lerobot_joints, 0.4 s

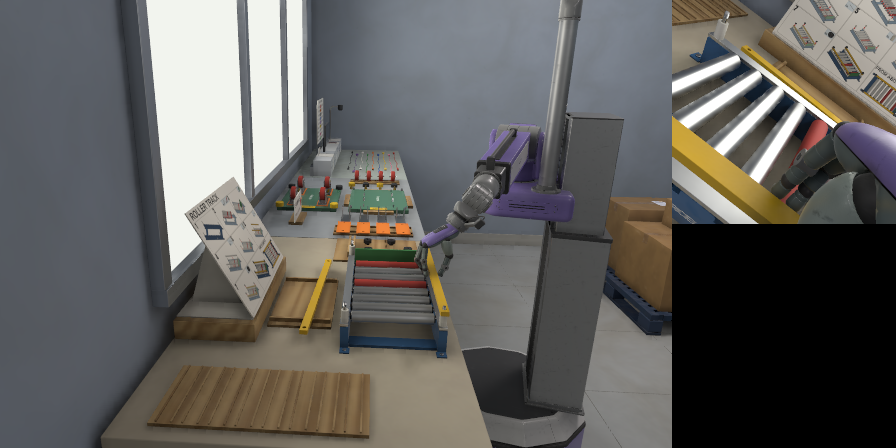R joints -78 80 41 -34 -58 75, 250 576 108, -3 11 -99, 95 31 1, 25, tips 15 29 122, 21 69 123, 4 68 122, -13 67 119, -28 68 108. Torso joints 700. Base. Camera 119 1876 633, 29 -91 -29, -95 -31 1
{"j1.pos": -78.2, "j2.pos": 79.5, "j3.pos": 41.3, "j4.pos": -34.3, "j5.pos": -58.3, "j6.pos": 75.1, "grip.pos": 26, "thumb_x.pos": 15.3, "thumb_y.pos": 28.6, "thumb_z.pos": 121.7, "index_x.pos": 21.0, "index_y.pos": 68.6, "index_z.pos": 122.7, "middle_x.pos": 3.9, "middle_y.pos": 67.7, "middle_z.pos": 122.2, "ring_x.pos": -12.6, "ring_y.pos": 67.4, "ring_z.pos": 118.9, "little_x.pos": -28.0, "little_y.pos": 67.7, "little_z.pos": 107.8, "t1.pos": 699.8, "forward.pos": 0.0, "left.pos": 0.0, "turn_left.pos": 0.0}

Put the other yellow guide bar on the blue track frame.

{"j1.pos": -74.2, "j2.pos": 83.7, "j3.pos": 53.9, "j4.pos": -32.0, "j5.pos": -60.4, "j6.pos": 69.7, "grip.pos": 24, "thumb_x.pos": 15.3, "thumb_y.pos": 30.1, "thumb_z.pos": 121.1, "index_x.pos": 21.0, "index_y.pos": 69.3, "index_z.pos": 122.7, "middle_x.pos": 4.0, "middle_y.pos": 67.8, "middle_z.pos": 122.2, "ring_x.pos": -12.6, "ring_y.pos": 67.7, "ring_z.pos": 119.5, "little_x.pos": -27.0, "little_y.pos": 69.4, "little_z.pos": 107.8, "t1.pos": 699.7, "forward.pos": 0.0, "left.pos": 0.1, "turn_left.pos": 0.0}
